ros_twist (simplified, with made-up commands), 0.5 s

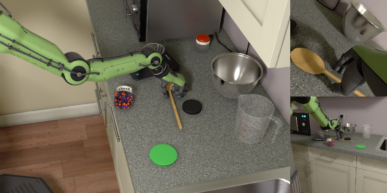R 664 -372 16, -4 1 -100, 87 -50 -4, 31, tips 15 23 124, 24 69 125, 7 70 125, -10 41 60. Camera -227 -1252 1106, 49 57 -66, 78 -63 3

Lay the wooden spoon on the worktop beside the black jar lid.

twist: {linear: {x: 0.000, y: 0.000, z: 0.013}, angular: {x: 0.00, y: 0.00, z: 0.00}}
gripper: {position: 0.033}
thumb: {thumb_x: -0.001, thumb_y: 0.004, thumb_z: 0.001}
index: {index_x: -0.002, index_y: 0.001, index_z: 0.000}
middle: {middle_x: -0.002, middle_y: 0.000, middle_z: 0.000}
ring: {ring_x: 0.000, ring_y: -0.003, ring_z: 0.009}
